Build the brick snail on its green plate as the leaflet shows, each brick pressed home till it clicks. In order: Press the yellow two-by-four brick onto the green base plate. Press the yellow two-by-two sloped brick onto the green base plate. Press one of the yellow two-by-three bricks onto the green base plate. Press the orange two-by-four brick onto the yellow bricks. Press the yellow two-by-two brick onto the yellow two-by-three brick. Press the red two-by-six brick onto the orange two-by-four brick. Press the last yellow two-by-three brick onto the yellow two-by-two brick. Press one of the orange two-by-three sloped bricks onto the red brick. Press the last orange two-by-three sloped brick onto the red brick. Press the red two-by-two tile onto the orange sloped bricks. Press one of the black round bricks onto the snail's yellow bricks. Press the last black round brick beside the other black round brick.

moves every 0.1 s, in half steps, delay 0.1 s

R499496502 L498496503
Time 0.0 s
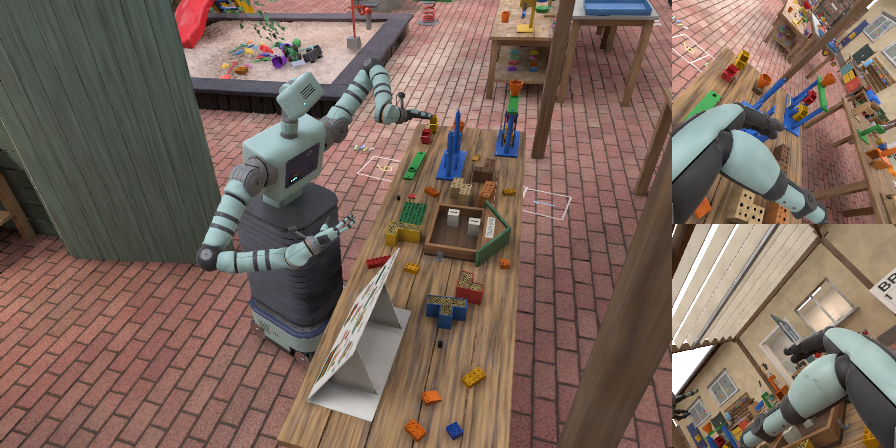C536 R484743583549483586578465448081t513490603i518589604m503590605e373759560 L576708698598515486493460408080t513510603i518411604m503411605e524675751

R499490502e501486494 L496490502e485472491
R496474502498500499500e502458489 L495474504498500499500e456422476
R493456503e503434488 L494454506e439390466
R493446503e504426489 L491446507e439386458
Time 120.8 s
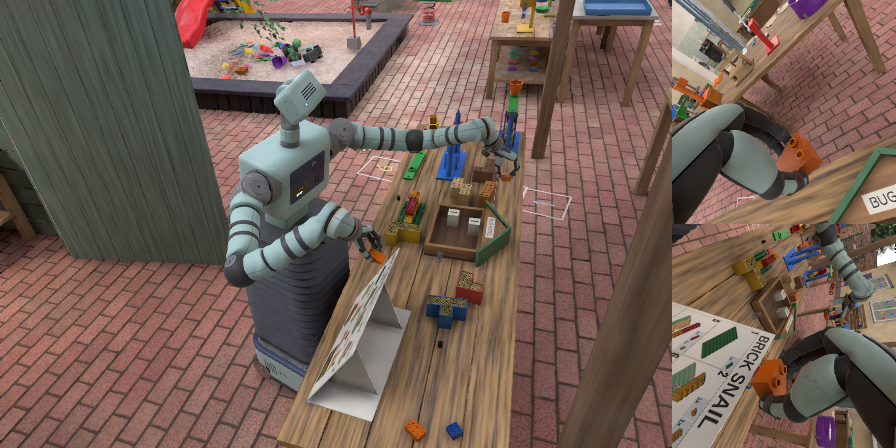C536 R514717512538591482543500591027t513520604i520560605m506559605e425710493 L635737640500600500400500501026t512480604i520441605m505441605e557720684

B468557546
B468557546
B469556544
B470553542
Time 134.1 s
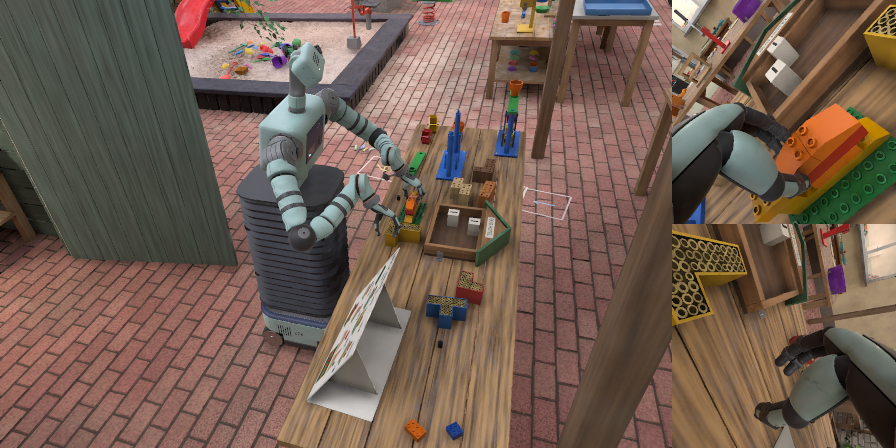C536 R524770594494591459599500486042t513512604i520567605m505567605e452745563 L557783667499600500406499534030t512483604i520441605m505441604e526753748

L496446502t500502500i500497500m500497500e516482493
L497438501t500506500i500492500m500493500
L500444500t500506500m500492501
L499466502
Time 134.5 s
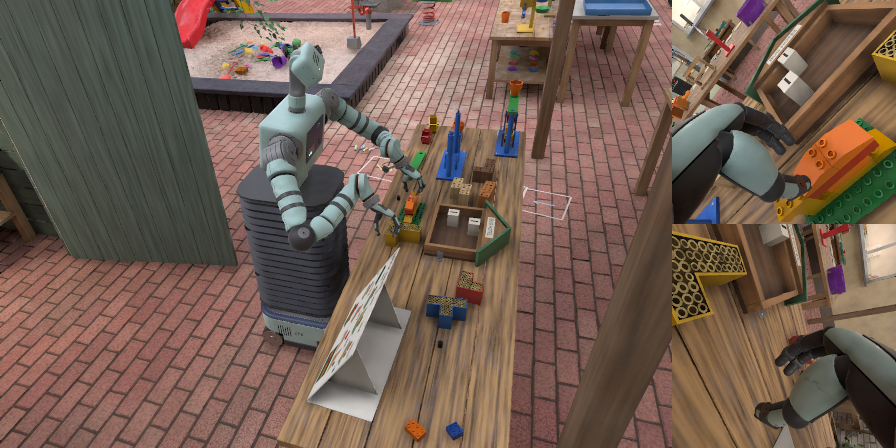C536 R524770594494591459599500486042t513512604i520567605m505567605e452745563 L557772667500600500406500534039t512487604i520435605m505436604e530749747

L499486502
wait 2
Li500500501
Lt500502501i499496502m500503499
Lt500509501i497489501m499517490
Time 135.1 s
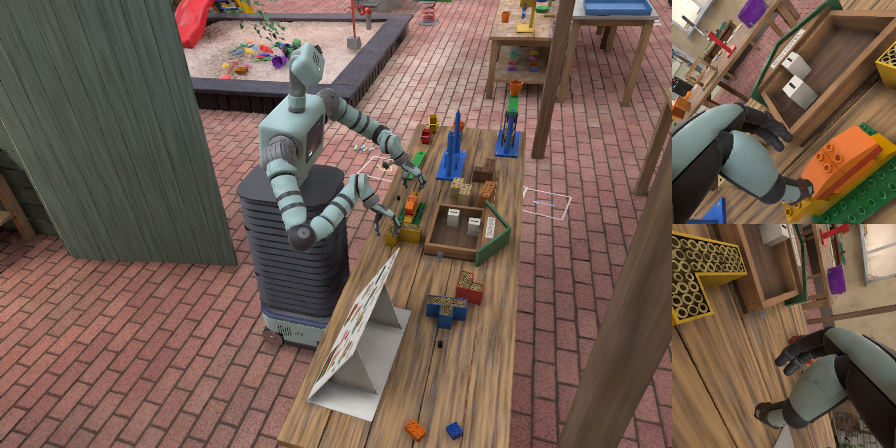C536 R524770594494591459599500486042t513512604i520567605m505567605e452745563 L557770667500600500406500534043t512489604i520432606m505434605e530749746

Lt500516500i495484500m499528474
Lt501519498i495483498m500526466
Li495488497m501514471
hold
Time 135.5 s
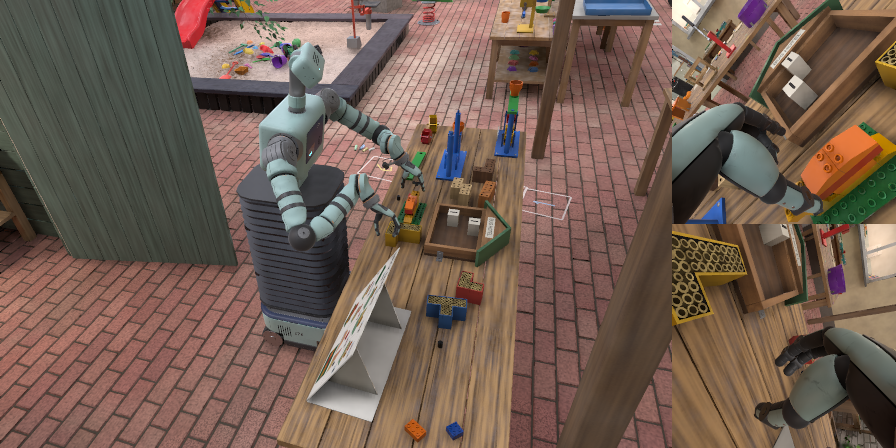C536 R524770594494591459599500486042t513512604i520567605m505567605e452745563 L557770667500600500406500534056t513507604i515413605m505463572e530749746

Lm501502493
Lm500500495
Li500497499
hold
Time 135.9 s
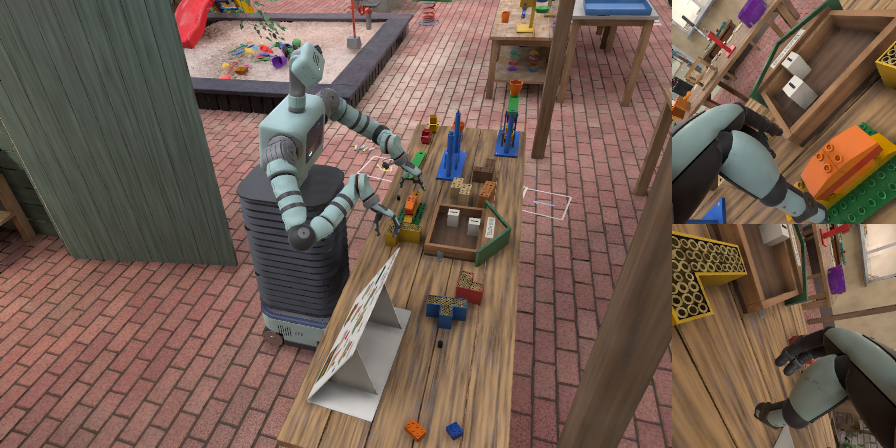C536 R524770594494591459599500486042t513512604i520567605m505567605e452745563 L557770667500600500406500534058t513510603i513414605m505464563e530749746

hold
L500478519t500492501i500505501
L501456540500498500500t500488497i500512495
L502448562t500484490i500512492
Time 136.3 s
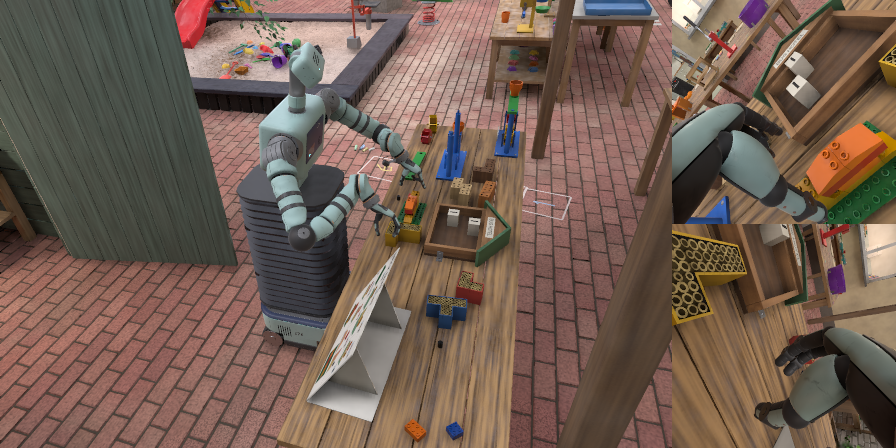C536 R524770594494591459599500486042t513512604i520567605m505567605e452745563 L557766671500600500406500533050t513504604i513419606m505464563e531747750

L505452578500496500500t500487487i500509488
L506484587t500490490i500508489
L506522590500496500500t499495499i500505499m500500499
L504556575t499501499i500500498m500500499
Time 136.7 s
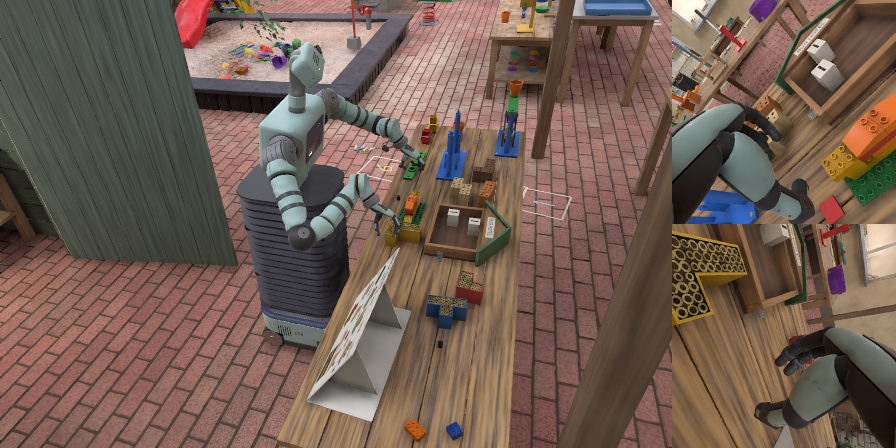C536 R524770594494591459599500486042t513512604i520567605m505567605e452745563 L559763690500600500405500531029t513490592i513432594m505463562e526744767

L504578556501496498500t500500499i500499499
L503586542t500492498i501508497m500500499
L502584532500498500500t500500499i500500498m500500501
L499570521500498500500t500498500i500502500m500500501
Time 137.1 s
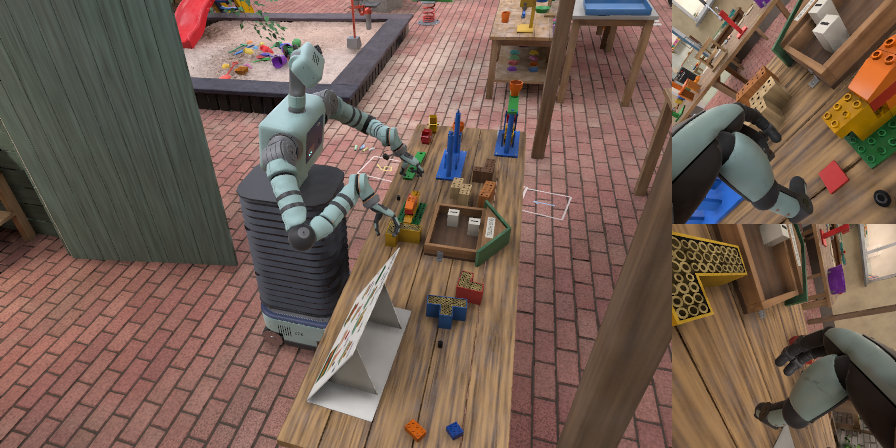C536 R524770594494591459599500486042t513512604i520567605m505567605e452745563 L560781700500600500404500529024t513486592i513435592m505463562e514749777

L498554511t500502499i500498499
L498528503
Lt500501499
hold
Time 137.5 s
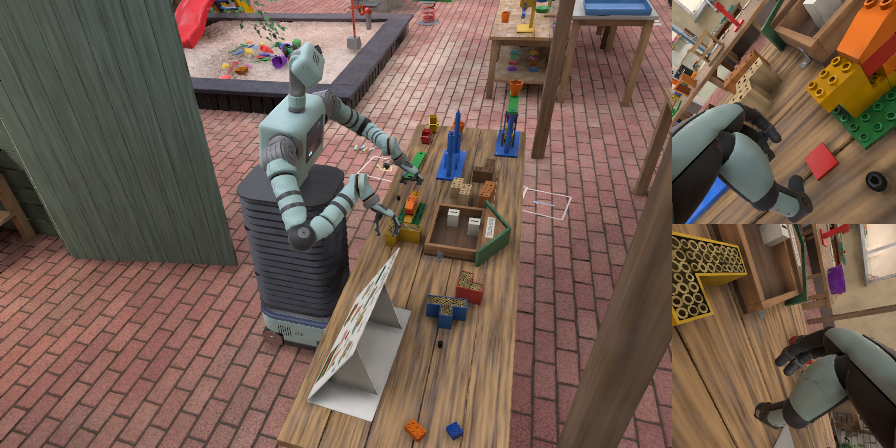C536 R524770594494591459599500486042t513512604i520567605m505567605e452745563 L560789701500600500404500529027t513488591i513433591m505463563e511751778

hold
hold
L499520490
L501540482500502500500
L501544487
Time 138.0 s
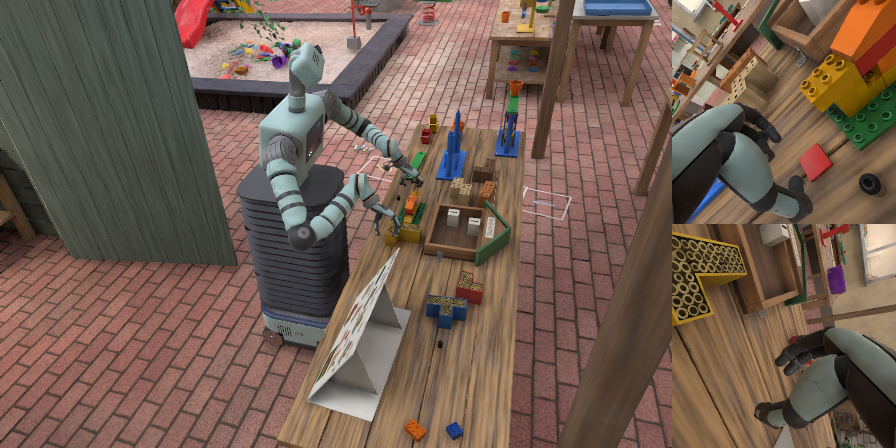C536 R524770594494591459599500486042t513512604i520567605m505567605e452745563 L560794699500600500404500529027t513488591i513433591m505463563e511754776

L500540493500502500500
L499532497
L498524499
L497514501
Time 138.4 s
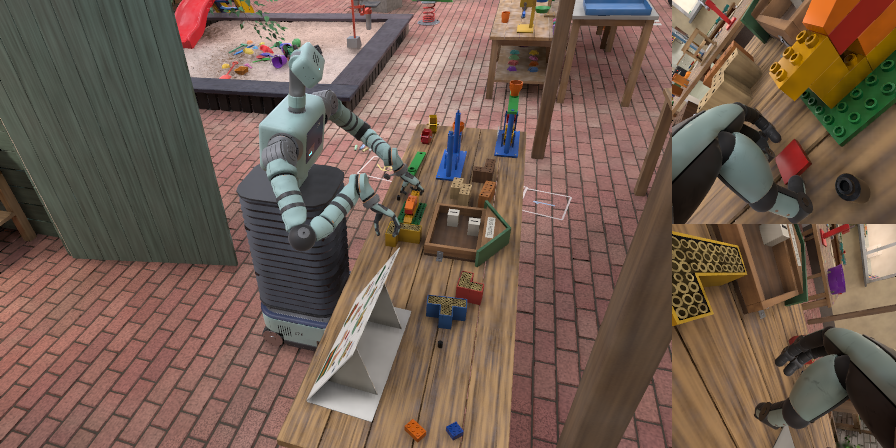C536 R524770594494591459599500486042t513512604i520567605m505567605e452745563 L560802698500600500405500530027t513488591i513433591m505463563e509756774

L499506502
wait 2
Lt500497500i500503500
Lt501495500i500505500
hold
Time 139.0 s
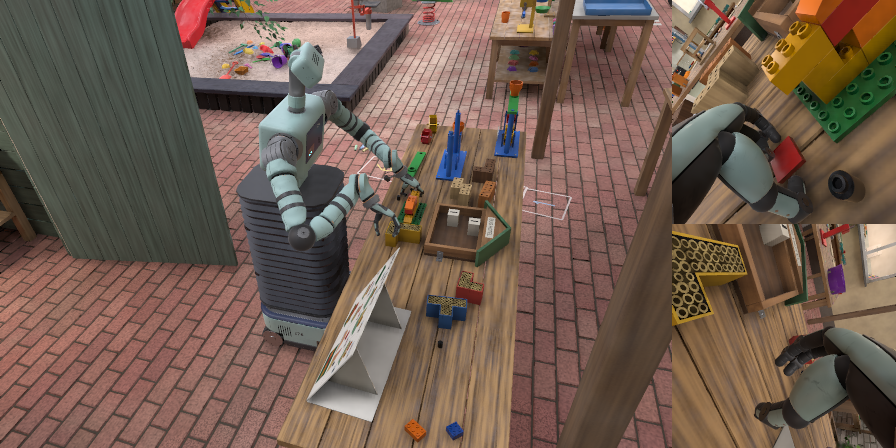C536 R524770594494591459599500486042t513512604i520567605m505567605e452745563 L560803698500600500405500530026t513488590i513434591m505463563e509756774

L497500501i501505500
Lt500498500i500504501
Li500504501
Lt499503500i500504501
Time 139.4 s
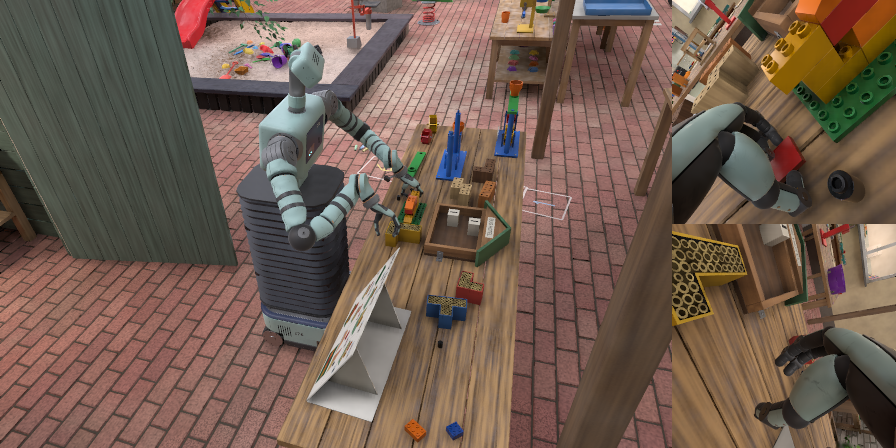C536 R524770594494591459599500486042t513512604i520567605m505567605e452745563 L560803698500600500405500530019t514483590i514440591m505463563e509756774

Lt500504500i501505500
hold
Li500505500
Li500500501
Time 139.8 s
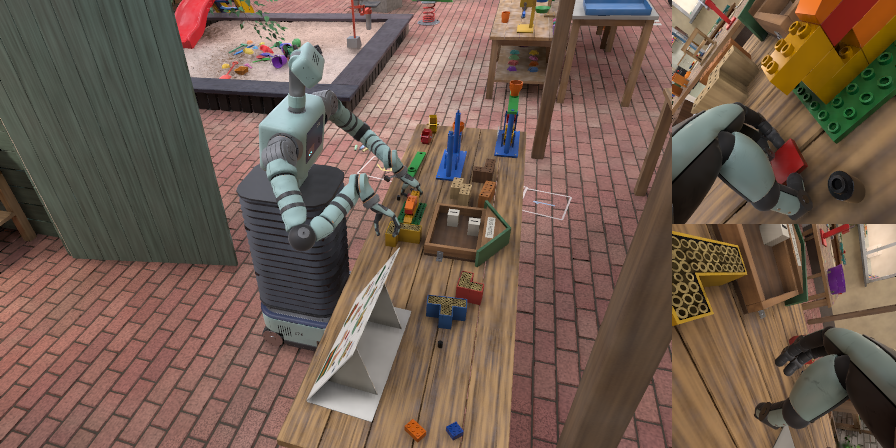C536 R524770594494591459599500486042t513512604i520567605m505567605e452745563 L560803698500600500405500530020t513486590i515444591m505463563e509756774

Lt500496500i500503499m500500499
Lt500490499i501507497m500500497
Lt501487497i502511495
Lm500500497
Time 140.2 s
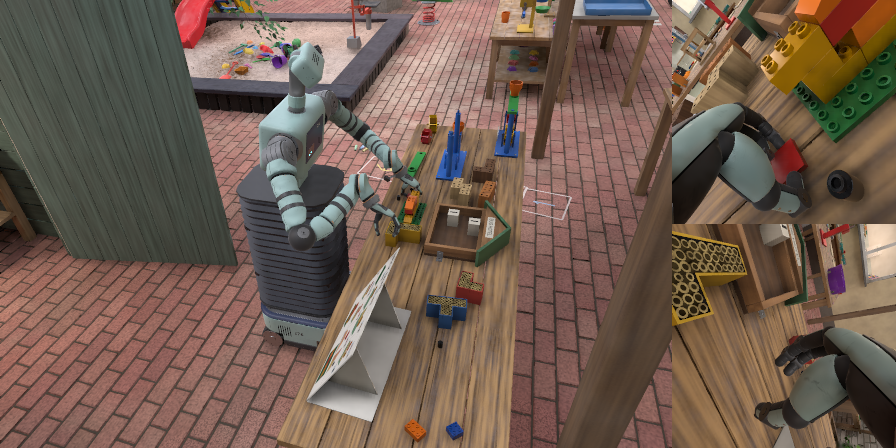C536 R524770594494591459599500486042t513512604i520567605m505567605e452745563 L560803698500600500405500530017t513484591i514444591m505463560e509756774

Lt501488496i502514494m500500497
hold
Lm500500497
hold
hold
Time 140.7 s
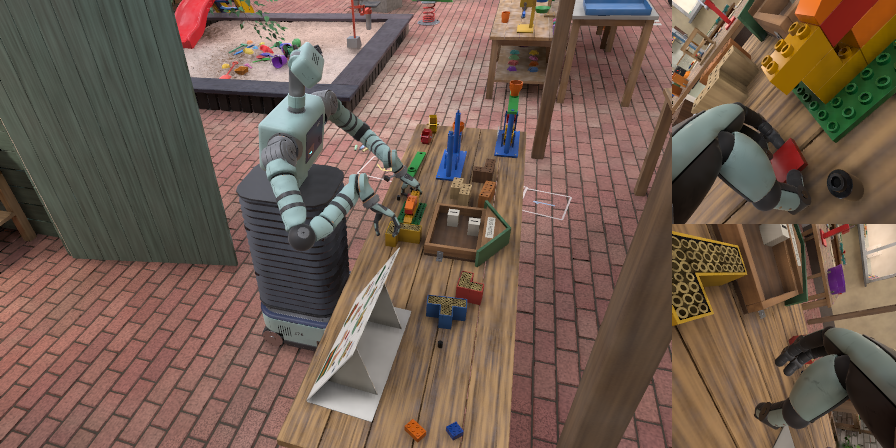C536 R524770594494591459599500486042t513512604i520567605m505567605e452745563 L560803698500600500405500530017t514483591i514443592m505463556e509756774

L500474500m500500498e512490503
L500444500e520482505
L500420500e523478505
L497404501m500499498e527474502
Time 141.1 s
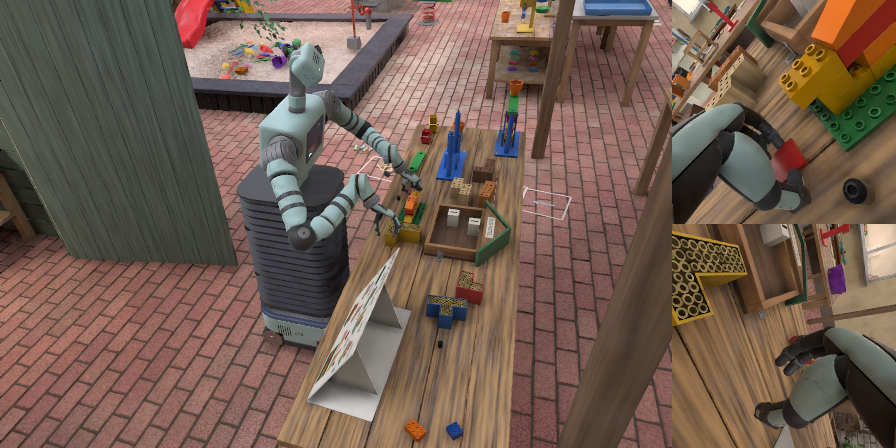C536 R524770594494591459599500486042t513512604i520567605m505567605e452745563 L560793698500600500405500530016t514482591i514443592m505463554e512753775

L496400488500502500500
L494406471
L492428444502502501500
L490454417
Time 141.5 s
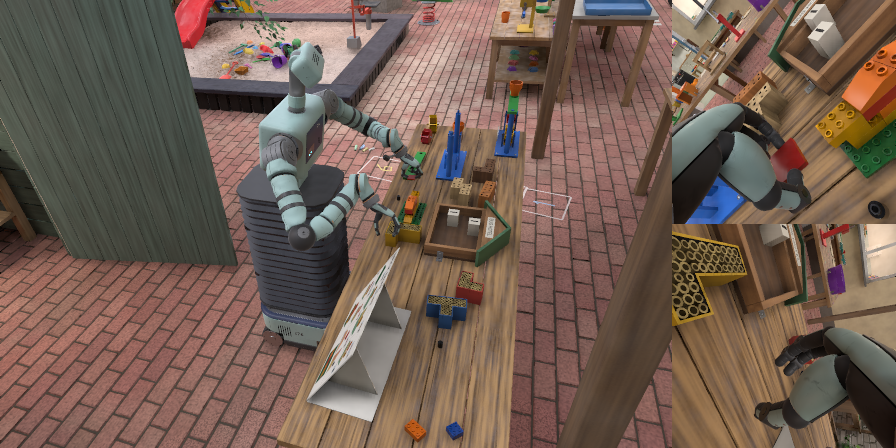C536 R524770594494591459599500486042t513512604i520567605m505567605e452745563 L559773691500600500405500531017t514482591i514443592m505462553e521750768

L486474403500502500500
L484488399
L483502404500502500500
L485516416
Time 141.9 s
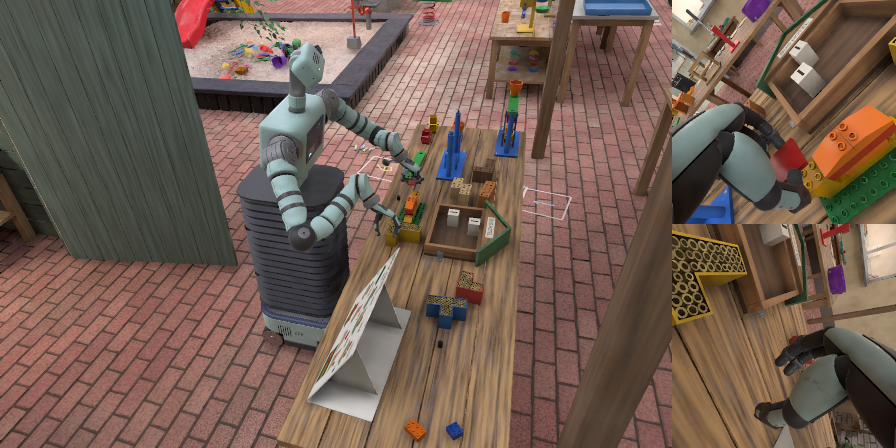C536 R524770594494591459599500486042t513512604i520567605m505567605e452745563 L557771669500600501405499532017t514482591i514443592m505462553e527752746

L492532448
L496540479
L498526496
hold
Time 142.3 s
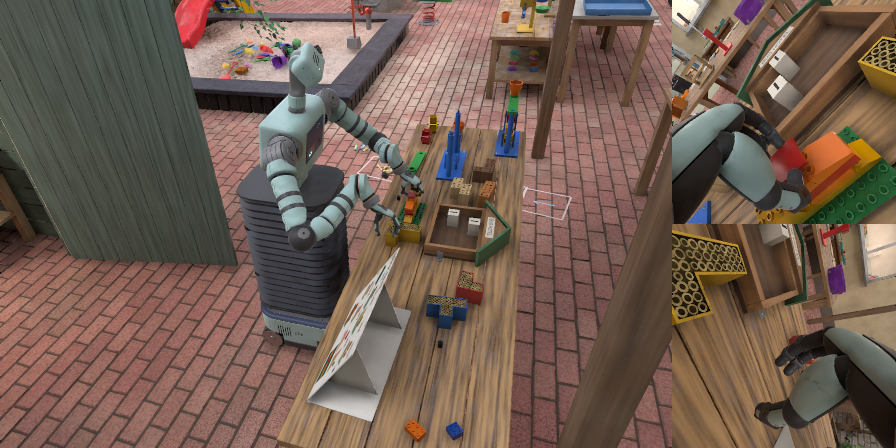C536 R524770594494591459599500486042t513512604i520567605m505567605e452745563 L556778661500600501405499533017t514482591i514443592m505462553e526754740

hold
hold
L498504503496504500500t499487494i503517491
L495510504494506499500t500482492i505521488
